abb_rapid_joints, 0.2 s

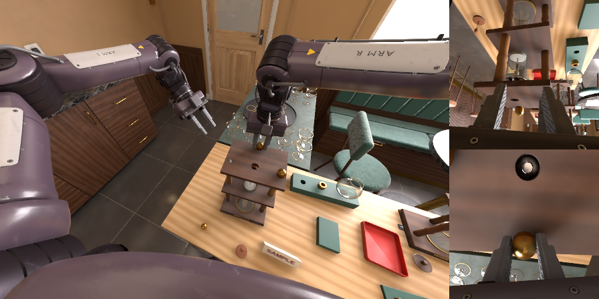R joints 121 13 -113 88 -76 30 163, 503 -36 358, 0 0 -100, 0 100 0, 26. L joints 114 39 -118 75 -70 65 17, 524 156 387, -29 -64 -71, 91 -42 0, 40. Torso joints 776. Base. Head 11 49. Camera 134 17 744, 64 13 -76, 19 -98 0
T_ROB_R: MoveAbsJ [121.0,13.3,-112.8,88.4,-75.7,30.1,162.9], vmax, fine, tool0;
T_ROB_R: g_MoveTo 26.0;
T_ROB_L: MoveAbsJ [114.3,39.3,-117.7,75.1,-70.2,64.9,17.4], vmax, fine, tool0;
T_ROB_L: g_MoveTo 39.8;
Set_torso [776.4];
Set_base [0.0,0.0,0.0];
Set_head [11.2,48.9];

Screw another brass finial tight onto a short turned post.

T_ROB_R: MoveAbsJ [120.9,13.3,-112.8,88.4,-75.7,30.1,163.0], vmax, fine, tool0;
T_ROB_R: g_MoveTo 38.0;
Set_base [-0.1,-0.2,0.0];
